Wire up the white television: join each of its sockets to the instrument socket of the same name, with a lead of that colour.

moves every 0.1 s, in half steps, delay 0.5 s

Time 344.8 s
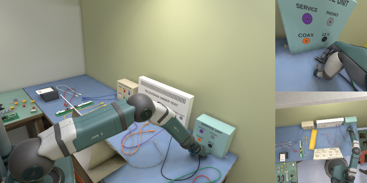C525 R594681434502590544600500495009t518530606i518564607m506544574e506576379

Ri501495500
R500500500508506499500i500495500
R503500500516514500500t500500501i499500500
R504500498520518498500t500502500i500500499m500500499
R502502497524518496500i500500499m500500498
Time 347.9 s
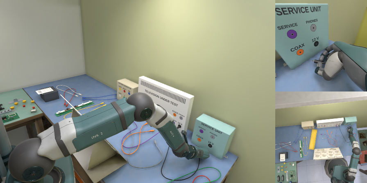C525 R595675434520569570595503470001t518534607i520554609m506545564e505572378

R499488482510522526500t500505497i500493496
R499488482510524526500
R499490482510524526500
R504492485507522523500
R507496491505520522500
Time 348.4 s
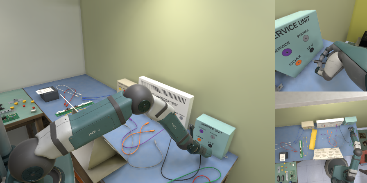C525 R594669430517566573586527456001t518534607i520554609m506545563e503566375

R518510506503514515500
R528522522502506507500
R532522528i502492495
R527516524t501506497i502491495
R514508514500498500500i502491494
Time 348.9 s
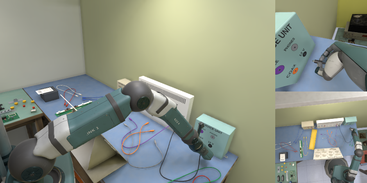C525 R595666426519563575565549442001t518534607i519554609m506545563e503564374

R505502504t500507496i501490494
hold
hold
hold
hold
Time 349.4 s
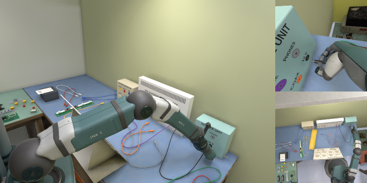C525 R601671431518563575560554441001t518534607i520554609m506545563e506574376

Rt502508495
hold
hold
R503498502507508498500i499490493
R508494506514514496500
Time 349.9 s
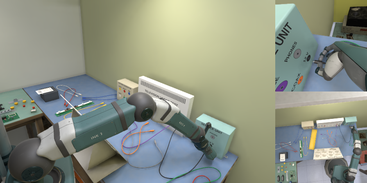C525 R602671432518563575560553441000t517534607i521554609m506545563e506574376

R509494507515516497500
R508496506515516497500t501504498i496493495
R506500505510510497500
R505506504t501505497i497492494
R503508502t501505497i501492495
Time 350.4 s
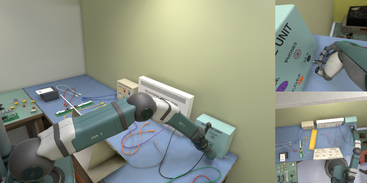C525 R602670432522560577558555440000t518534607i523553609m506545563e506574377

R503508502500500500500
R503506502
R503506502
R505506504
hold
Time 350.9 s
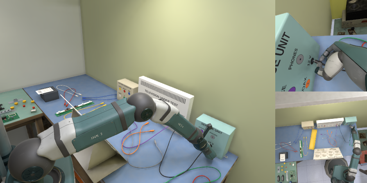C525 R605670434529553580554559440001t518533608i519554609m506545563e506576377

R503500502496498505500t501506496i501492495
R503496502494498511500t501508496i501490494
R503494502490498515500t501506496i502492495
R502490501488498519500i500492495
R502488501488498521500
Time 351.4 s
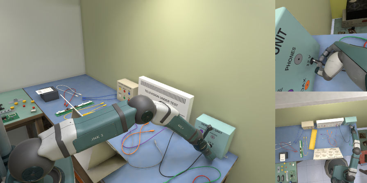C525 R605672434529553580554559441001t518533607i519554609m506545563e507578378

R502490501488498519500t501505497i498493495
R502494501494498511500
hold
R500500500
hold
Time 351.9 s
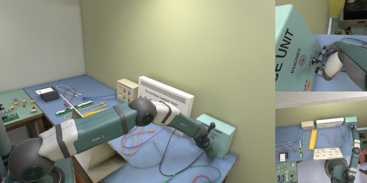C525 R605670435521562576548561437001t518534607i521553609m506545563e508582378

hold
R489500489i501494496
R476500476t500504497i501494497
R468500472498494496500i501495497m500500501
R467502477496486492500
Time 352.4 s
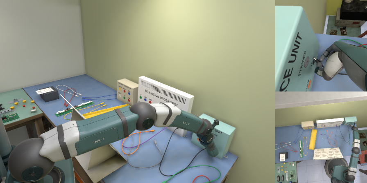C525 R605670435516566573544562435001t518533608i519554609m506545563e508584378

R471504485493478487500m500500502
R473504492491474483500
R475504493491472480500
R474504495489470479500
R474504495489470479500
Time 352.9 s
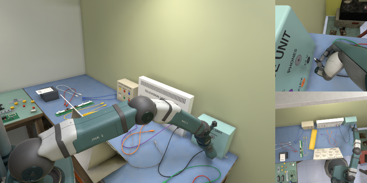C525 R600670430515566573548560436001t518533608i519554609m506545563e506574376

R475504496489472479500t499503498
R475502496489472479500
R475504496486472479500m500499501
R475504496487474477500t499502498i501496498m500499502
R475504496487474477500
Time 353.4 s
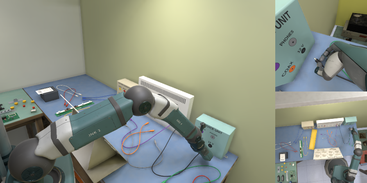C525 R593671428509571570573544447001t518533608i519554609m506545564e504566375

R475504496485474478500m500500502
R475506496485476478500
R480510497488480480500
R484514498491486485500
R490522500495492493500
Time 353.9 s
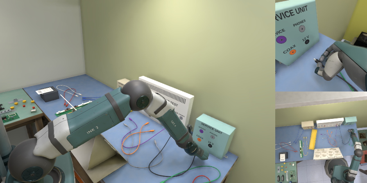C525 R586672426507577563591521465001t518533608i519554609m506544566e502562375

R497528500
R500528500
R500524500500500500500
R500512500
hold
